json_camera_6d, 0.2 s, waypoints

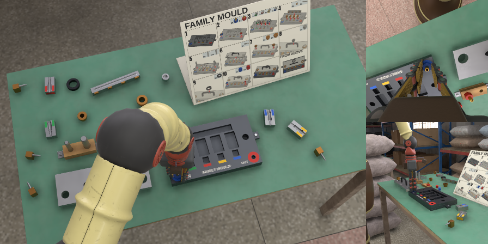R -17 153 1441, 0 41 91, -100 -6 2, 23. Base. Camera 1433, 1 -41 -91
{"arm": {"position": [-0.017, 0.153, 1.441], "rotation": [-0.067, 0.909, -0.410, -0.998, -0.063, 0.024], "gripper": 0.023}, "base": [0.000, 0.000, 0.000]}

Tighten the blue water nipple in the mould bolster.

{"arm": {"position": [-0.016, 0.154, 1.441], "rotation": [-0.067, 0.909, -0.412, -0.998, -0.063, 0.024], "gripper": 0.034}, "base": [0.000, 0.000, 0.000]}
